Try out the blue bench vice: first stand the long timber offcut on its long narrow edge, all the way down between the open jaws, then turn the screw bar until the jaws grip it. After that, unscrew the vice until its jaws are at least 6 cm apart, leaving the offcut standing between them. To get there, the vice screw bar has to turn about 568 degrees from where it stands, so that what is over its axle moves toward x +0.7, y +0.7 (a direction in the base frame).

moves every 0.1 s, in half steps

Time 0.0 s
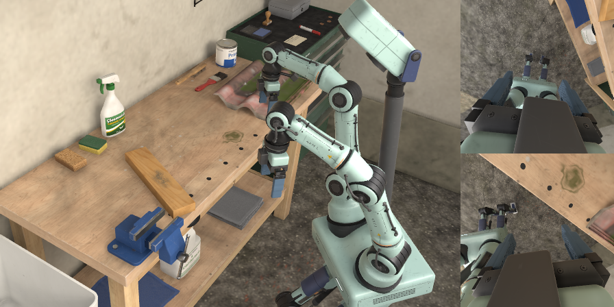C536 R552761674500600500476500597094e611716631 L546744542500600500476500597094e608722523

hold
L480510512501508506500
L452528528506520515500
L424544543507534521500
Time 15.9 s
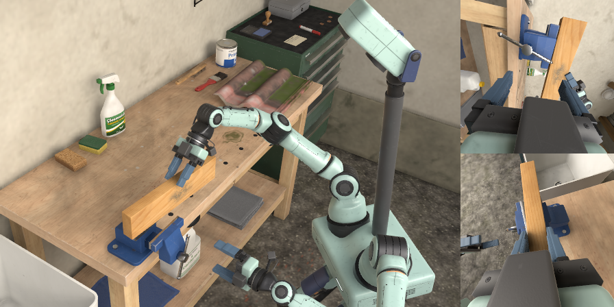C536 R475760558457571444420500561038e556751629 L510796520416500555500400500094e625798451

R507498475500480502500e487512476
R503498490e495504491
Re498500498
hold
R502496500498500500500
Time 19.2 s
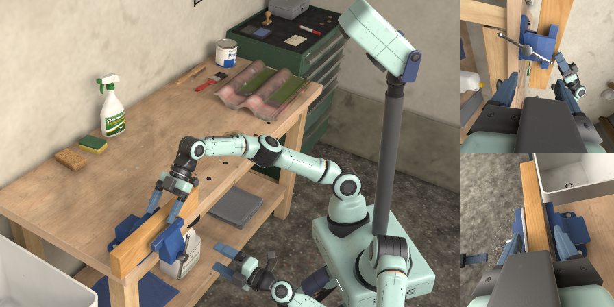C536 R466779540463571440415500553067e548764611 L509796520416500554500400500060e624798452

R523436525 L475502521
R535428530500500500505 L471504523500498500481
R548424536 L471506525
R562426538500500500507 L471506525500498500482
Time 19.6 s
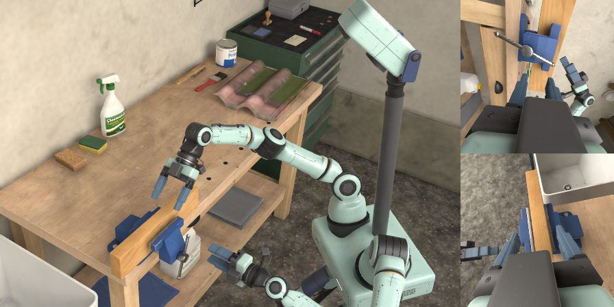C536 R471768544462570440415500553081e551758615 L505797524416500554500400500023e619801453

R575428542e534448581 L469506524
R583430543500500498507e540450582 L469504524500498500481
R589430543 L469504524
R591430543500500498506 L471504523
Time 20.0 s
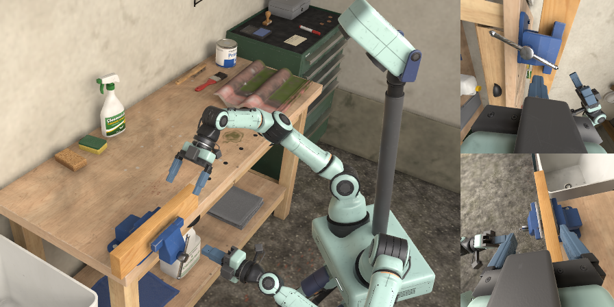C536 R482758550462571440415500553088e557750627 L501797527415500553500400500000e613804455

R593430544 L480504516
R590432541
R567452530
hold
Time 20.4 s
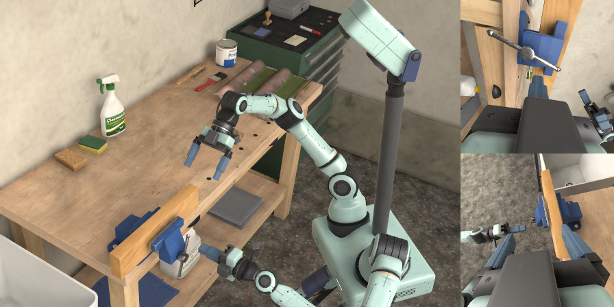C536 R496747557462571440415500553094e566741637 L498798529415500553500400500000e610805457

R515490506
hold
hold
hold
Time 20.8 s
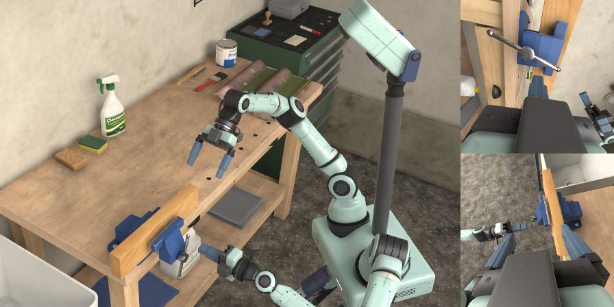C536 R497747557463571440415500553094e568740638 L498798529415500553500400500000e610805457

L485500510
L467500522
L452500532
L448498530
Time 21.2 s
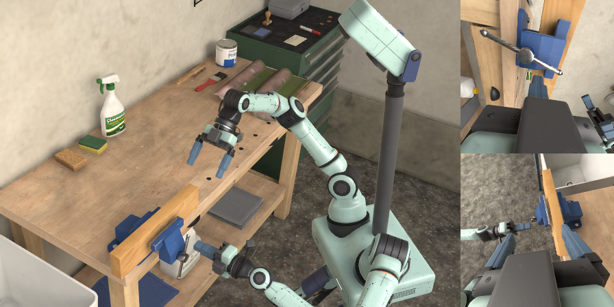C536 R497747557463571440415500553094e568740638 L493798532415500553500400500000e606806459

L447480504
L447464471
L445460441
L445474423
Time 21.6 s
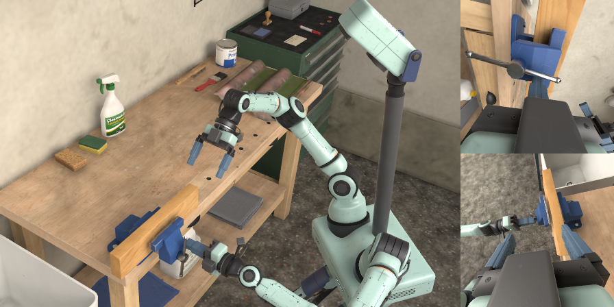C536 R497747558463571440415500553094e568740638 L486794529416501554499400500000e601798461

L439498410
L443532410
L453566424
L466592445e487544508
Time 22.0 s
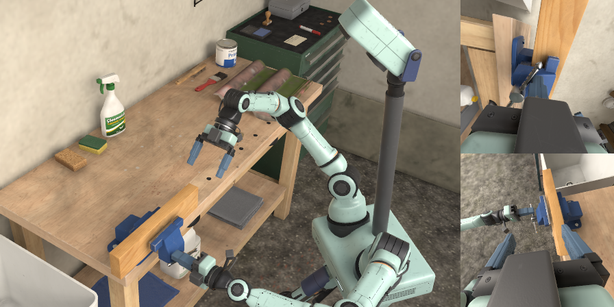C536 R497747558463571440415500553094e568740638 L478798518416500554500400500000e599791463

L487606476e491570505
L503610504
L520602535
L535592557
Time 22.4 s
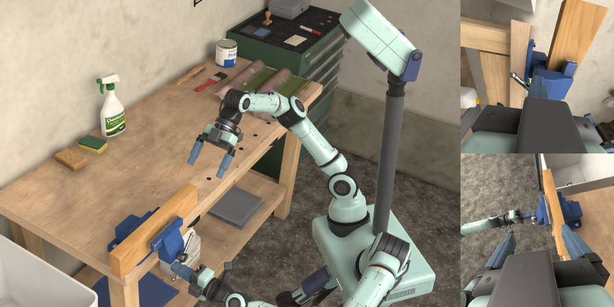C536 R498747558463571440415500553094e568740638 L479810519415498553502400499000e598802463

L545568576
L554518589
L553472589
L550442585
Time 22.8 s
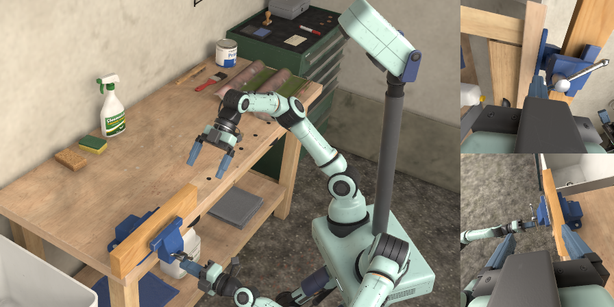C536 R497747557463571440415500553094e568740638 L485815530414501551499400500000e601817464

L536414565
L519396539
L499392506
L483394478
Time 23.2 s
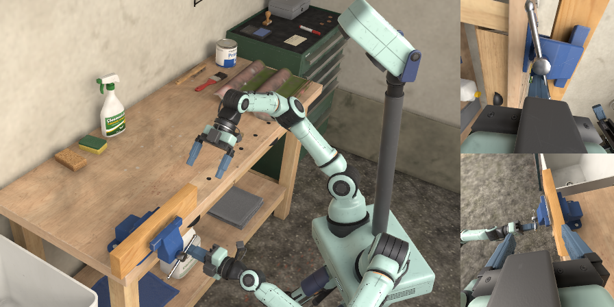C536 R497747557463571440415501553094e568740638 L487804534414503552497400500000e600812464

L467404454
L456422434
L448470417
L445514409
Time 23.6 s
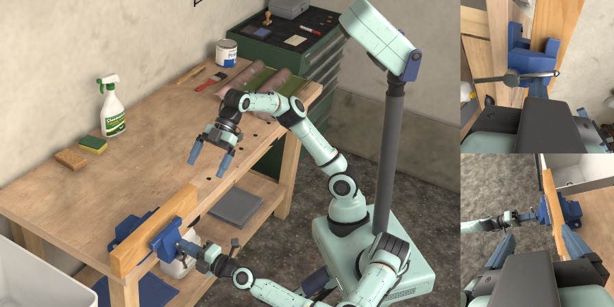C536 R498747558463571440415500553094e568740638 L482794526416501554499400500000e599793462

L448546413
L459576426e485518510
L477600459e491556505
L494610487e498584502
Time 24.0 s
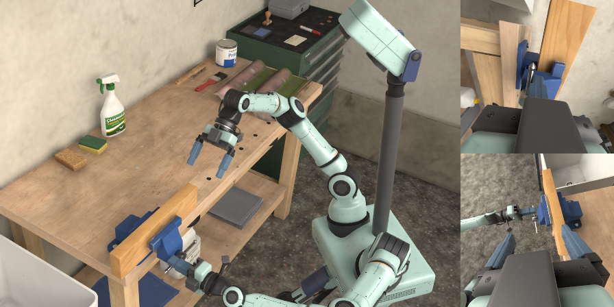C536 R497747558463571440415500553094e568740638 L476801518416499554501400500000e597792464

L512606520e508600499
L527602546
L540584567
L550558583
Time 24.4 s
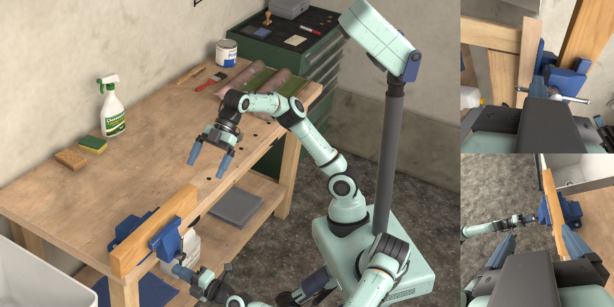C536 R497747557463571440415501553094e568740638 L479816524415500553500400499000e598808464

L554492589
L552462587
L543450574
L532448552
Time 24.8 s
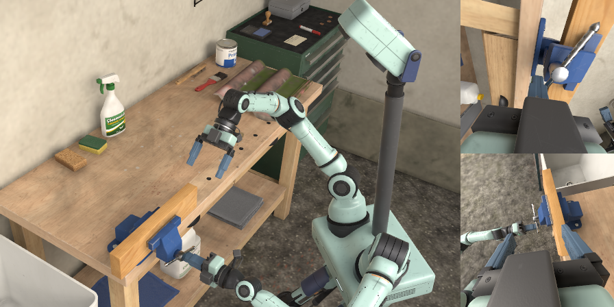C536 R497747557463571440415500553094e568740638 L485813534414501552499400500000e600820466

L518456530
L510460515
L505460511
L503460508
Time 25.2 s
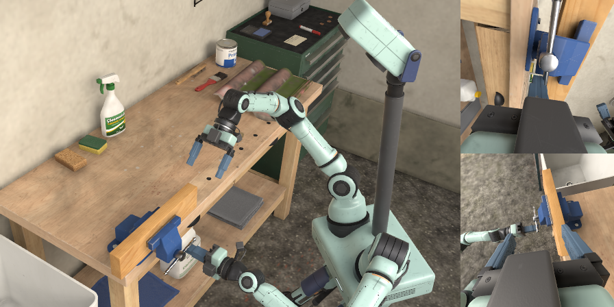C536 R497747557463571440415500553094e568740638 L487807537415501552499400500000e600818466

L503464506
hold
hold
hold
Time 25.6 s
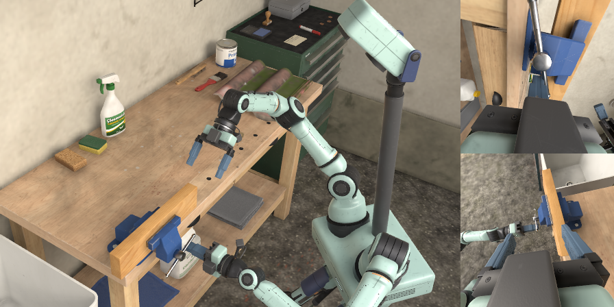C536 R497747557463571440415501553094e568740638 L487805537415502552498400500000e599816465

hold
L501512506
L500538500
L492560487
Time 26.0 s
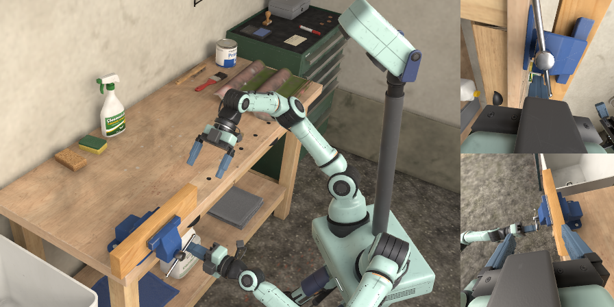C536 R497747557463571440415500553094e568740638 L487807537415500553500400500000e599817466

L478574465
L468566446
L462548435
L457522426
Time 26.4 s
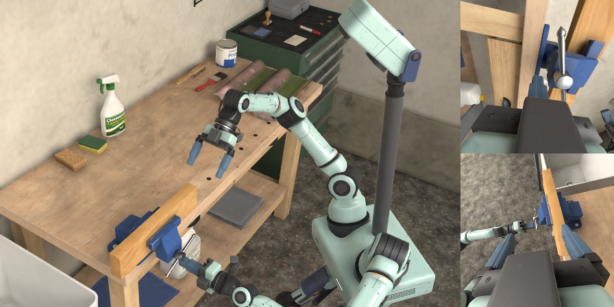C536 R497747557463571440415500553094e568740638 L483817530415500553500400500000e600817465

L455500426
L462484435
L472476450
L480472463
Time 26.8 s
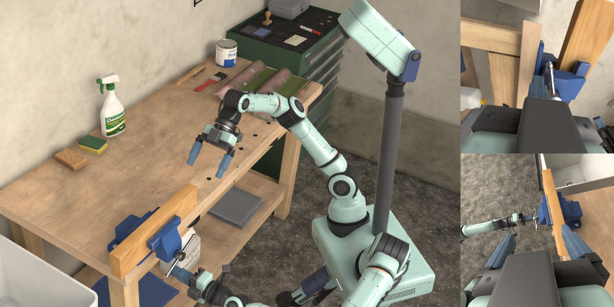C536 R497747557463571440415500553094e568740638 L477815520415500553500400500000e597805464

L483468472
L487466476
L489458478e494452501
L492438485e498442500
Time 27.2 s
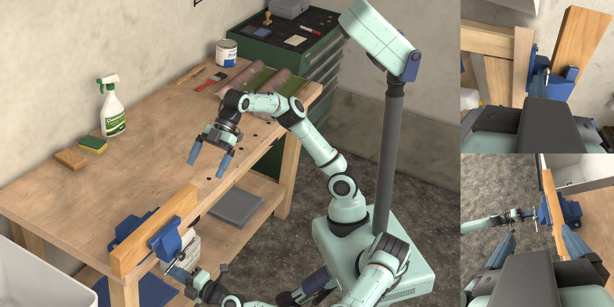C536 R497747557463571440415500553094e568740638 L475810517415500553500400500000e596798465

L500418496e502434498
L512404518e511442495
L525400539e515462492
L539414563
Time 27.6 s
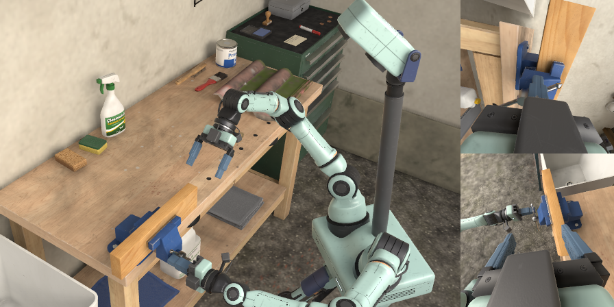C536 R497747557463571440415501553094e568740638 L477798519415502552498400501000e597790464

L552440583
L557484592
L557518592
L552546583
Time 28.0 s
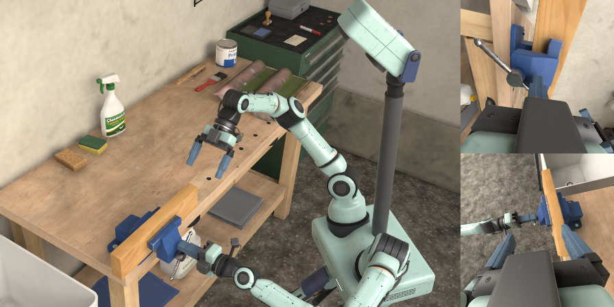C536 R497747557463571440415501553094e568740638 L483795528414502551499400501000e599799462

L546570572
L526596535
L505606505
L485602472
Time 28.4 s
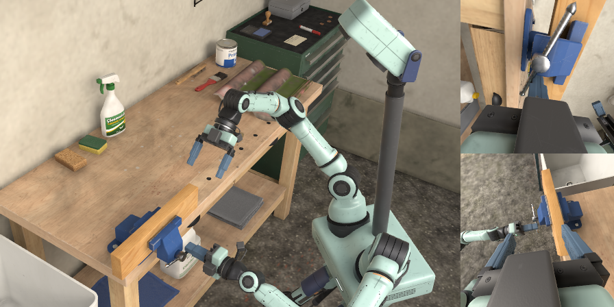C536 R497747557463571440415500553094e568740638 L487806535415498553502400500000e600816465

L470598448
L457578426
L445546407
L445500403
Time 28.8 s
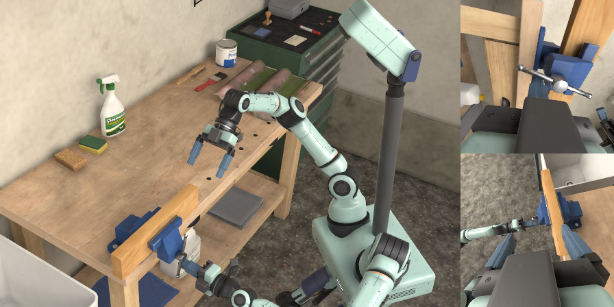C536 R498747558463571440415500553094e568740638 L483815527416498555502400500000e600814464

L447468405
L456438418
L474410446e490394499
L497398488e504410497
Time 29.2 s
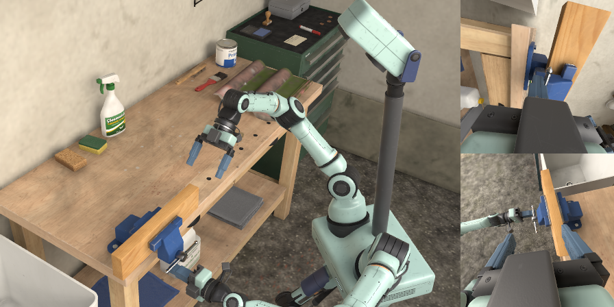C536 R497747557463571440415500553094e568740638 L477807517416501554499400501000e597797464

L514398516e513434494
L529404542
L544426568
L556470585
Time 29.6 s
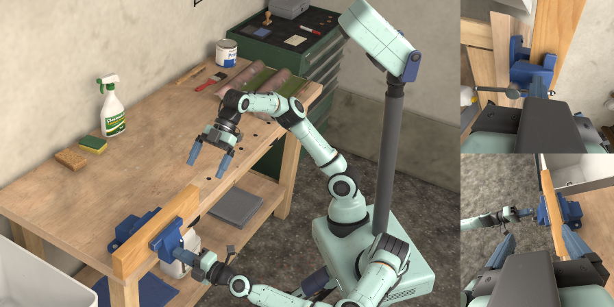C536 R497747557463571440415500553094e568740638 L480794522415501552499400501000e599790462

L557502592
L556536587
L551560579
L536588553
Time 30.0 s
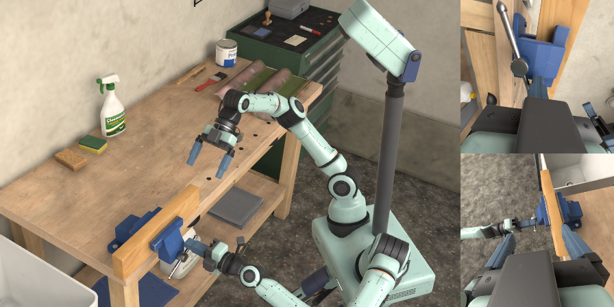C536 R497747557463571440415500553094e568740638 L487797532414500552500400501000e600806462

L515606522
L494608487
L479606461
L461592437
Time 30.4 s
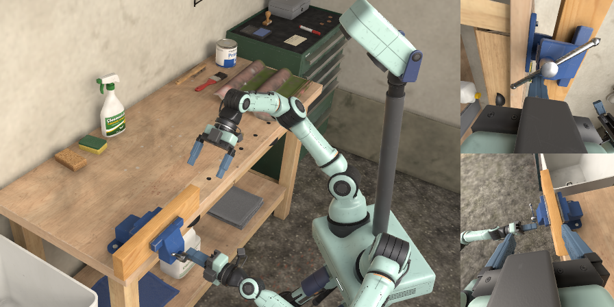C536 R498746558463571440415500553094e568740638 L488810533416497553503400500000e602817464

L453572422
L458544428
L472526450
hold
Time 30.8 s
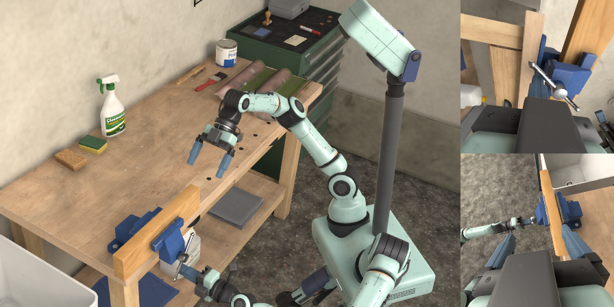C536 R497747557463571440415500553094e568740638 L482817523415500553501400500000e601812463

hold
hold
hold
L500502498
hold
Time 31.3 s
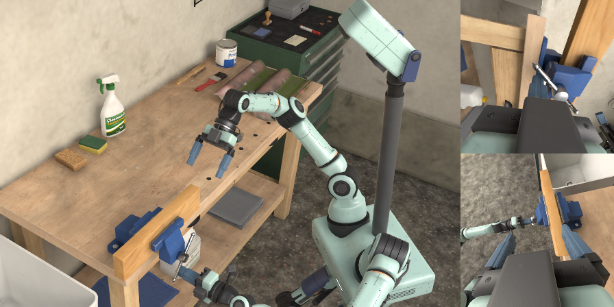C536 R497747557463571440415500553094e568740638 L482817522415500553500400500000e601811463

L494492487
L480474465
L470448448
L467420444
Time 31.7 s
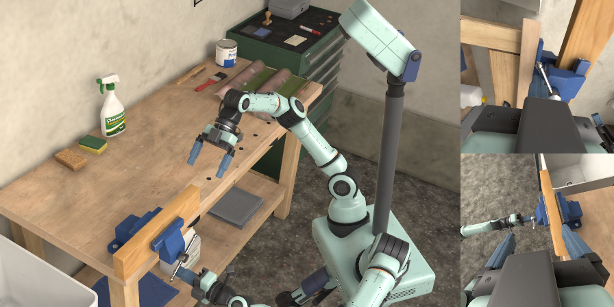C536 R497747558463571440415500553094e568740638 L480813519416500554500400500000e600806463

L477402459
L492394483
L514398518
L529400542
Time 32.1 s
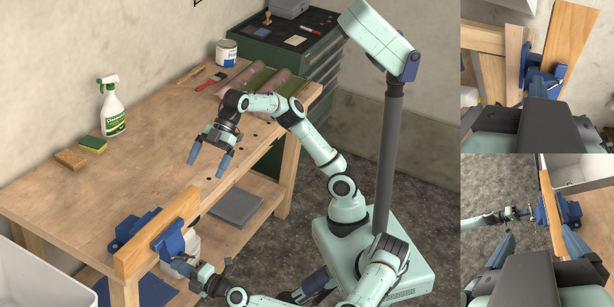C536 R497747557463571440415501553094e568740638 L479800516415502553498400501000e599792462

L544420568
L556460587
L557500592
L555532591e503622504
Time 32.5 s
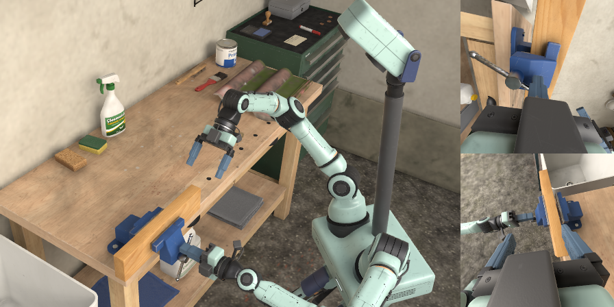C536 R497747557463571440415501553094e568740638 L485795526414502551499400501000e602795461

Re496504501 L549558579e504630515
L539584561e508622517
L515602522
L497606492
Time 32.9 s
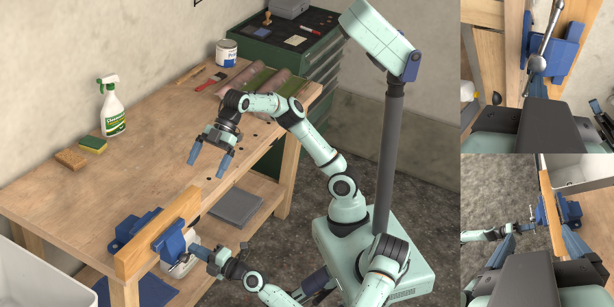C536 R497747557463571440415500553094e567741638 L490804534415499552502400500000e602814463

L480600465
L465592439
L450566417
L443522404
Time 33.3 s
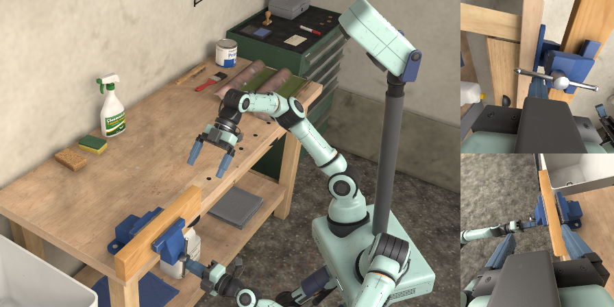C536 R497747558463571440415500553094e567741638 L487815528416498554502400500000e603815463

L445482405
L451452409
L463424427
L483402462
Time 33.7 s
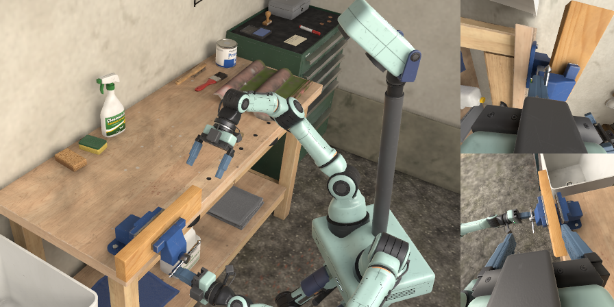C536 R497747557463571440415500553094e567741638 L479808515416500554500400500000e600801462

L506398501
L521398529
L536410553
L551442579
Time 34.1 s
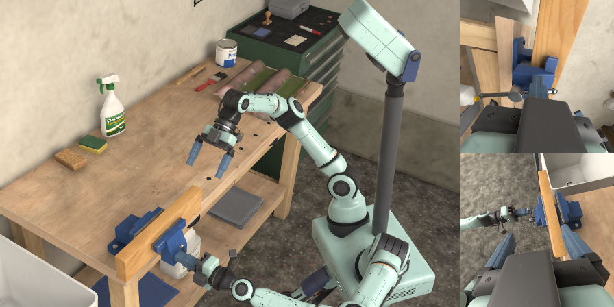C536 R497747557463571440415500553094e567741638 L482795519415501552499400501000e602790461

L555484589
L557516592
L552546585
L546572572
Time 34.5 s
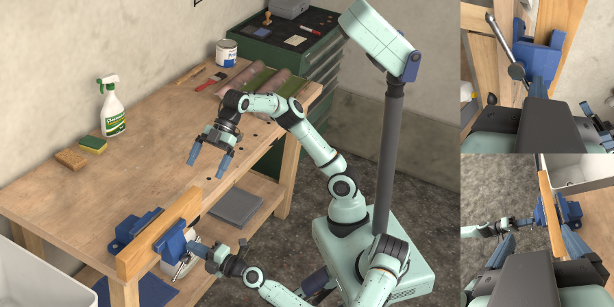C536 R497747557463571440415500553094e567741638 L490797531414501552500400501000e603801460

L525596539
L505608507
L487606474
L470600450
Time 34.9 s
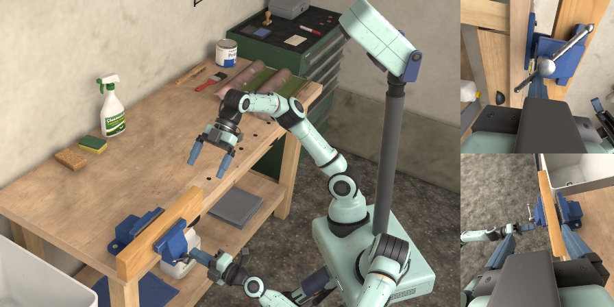C536 R498746557463571440415500553094e567741638 L491808532415497553503400500000e604815462

L458582428
L445552409
L445506405
L447470405
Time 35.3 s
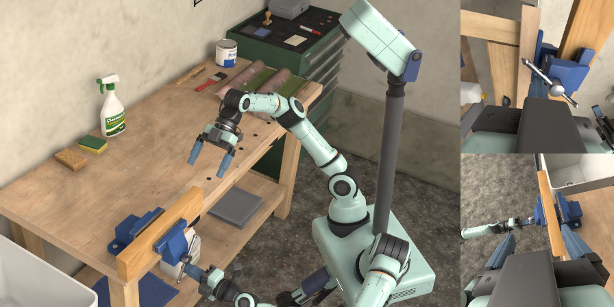C536 R498746558463571440415500553094e567741638 L486814524417498555502400500000e603811462

R496502498 L452452414
L465442437
L484450468
L495468489500498500500
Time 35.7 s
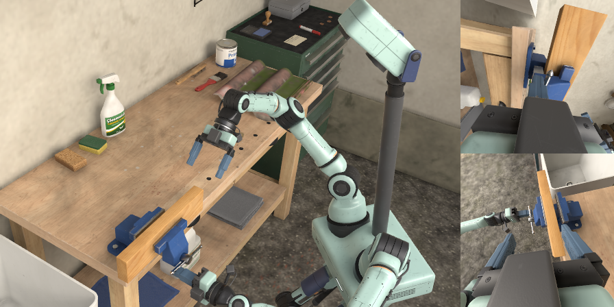C536 R497747557463571440415500553094e567741638 L480807514416500554500400500000e601798461

hold
hold
hold
hold
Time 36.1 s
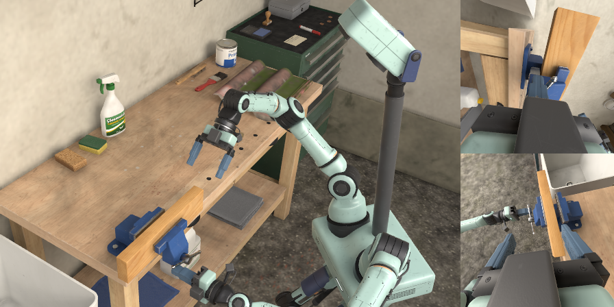C536 R497747557463571440415500553094e567741638 L480805512415500553500400500000e601797461

hold
hold
L500502498
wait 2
L526502483
L552500468
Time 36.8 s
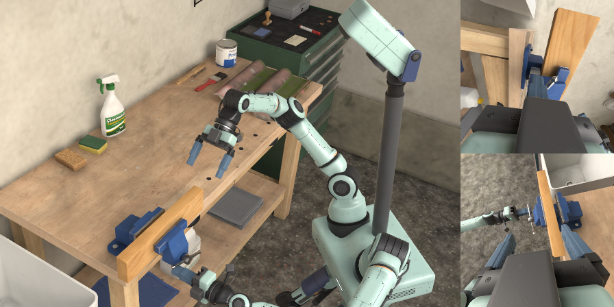C536 R497747557463571440415500553094e567741638 L480805512415500553500400500000e602797461

L574492453
L581482449500500500540
L576466453500500500540
L567456460500500500540e567446476
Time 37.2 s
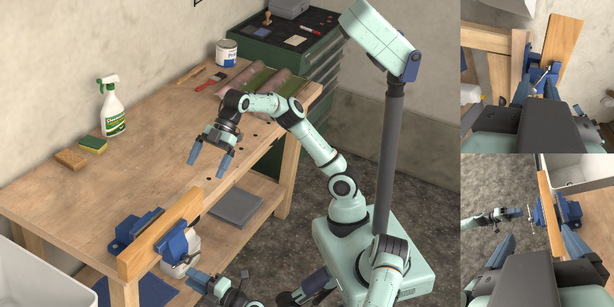C536 R497747557463571440415500553094e567741638 L492803505415500552500400500040e614794455

L548462474500502500540e546456486
L528476485500502500538e527468493
Le510488497
L502498498
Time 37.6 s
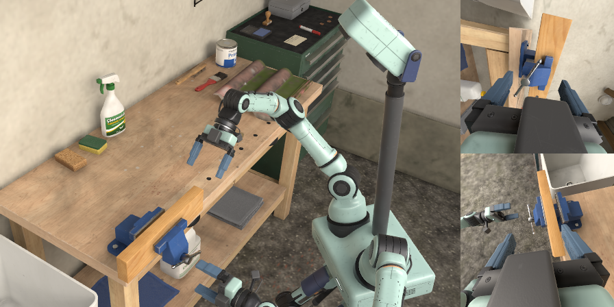C536 R497747557463571440415500553094e567741638 L498798501415500553500400500093e620789453

hold
hold
hold
hold
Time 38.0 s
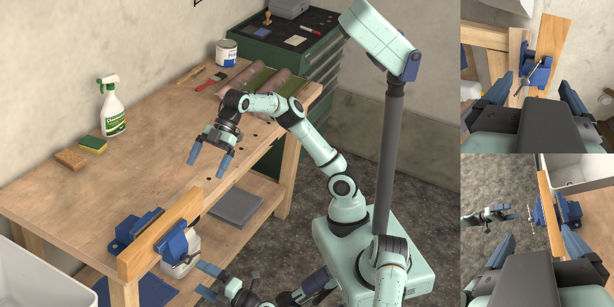C536 R497747557463571440415500553094e567741638 L498798501415500553500400500093e620789453

hold
hold
hold
hold
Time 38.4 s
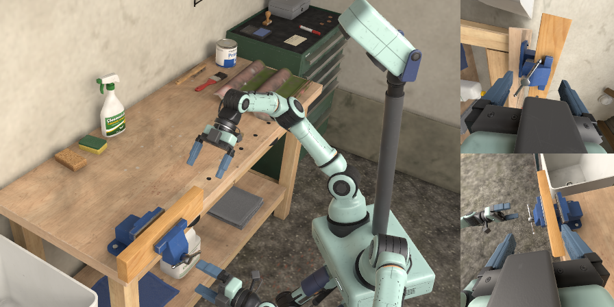C536 R497747557463571440415500553094e567741638 L498798501415500553500400500093e620789453

hold
hold
hold
hold
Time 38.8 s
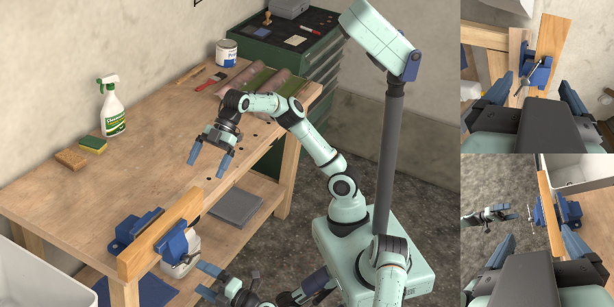C536 R497747557463571440415500553094e567741638 L498798501415500553500400500093e620789453

done
